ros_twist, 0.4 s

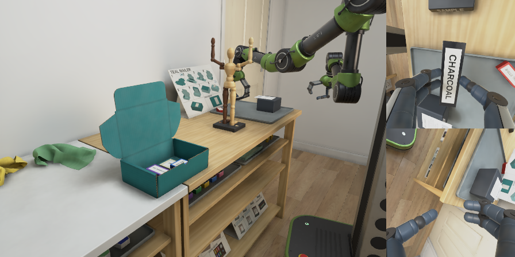R 213 -469 98, 59 14 -79, 73 32 60, 42, tips 0 -30 129, 12 29 131, -12 29 130. L 583 -202 125, -28 7 -96, 93 -22 -29, 30, tips 0 24 145, 12 -24 146, -12 -24 146. Base. Camera 203 1250 436, 40 -86 -32, -91 -42 -1

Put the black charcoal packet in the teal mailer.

right_twist: {linear: {x: 0.000, y: 0.000, z: 0.000}, angular: {x: 0.00, y: 0.00, z: 0.00}}
right_gripper: {position: 0.042}
right_thumb: {thumb_x: 0.000, thumb_y: 0.000, thumb_z: 0.000}
right_index: {index_x: 0.000, index_y: 0.000, index_z: 0.000}
right_middle: {middle_x: 0.000, middle_y: 0.000, middle_z: 0.000}
left_twist: {linear: {x: -0.122, y: 0.100, z: -0.107}, angular: {x: 0.20, y: -0.45, z: 0.13}}
left_gripper: {position: 0.016}
left_thumb: {thumb_x: 0.000, thumb_y: 0.000, thumb_z: 0.000}
left_index: {index_x: 0.000, index_y: 0.000, index_z: 0.000}
left_middle: {middle_x: 0.000, middle_y: 0.000, middle_z: 0.000}
cmd_vel: {linear: {x: 0.000, y: 0.000}, angular: {z: 0.000}}
